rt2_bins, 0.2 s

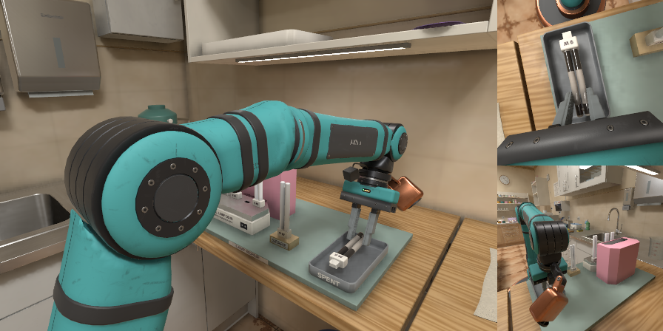R 645 -322 60, -34 16 -93, 42 91 0, 25. Camera 20 -277 401, 91 31 -28, 32 -95 -2

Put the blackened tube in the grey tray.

0 128 128 120 130 131 128 211
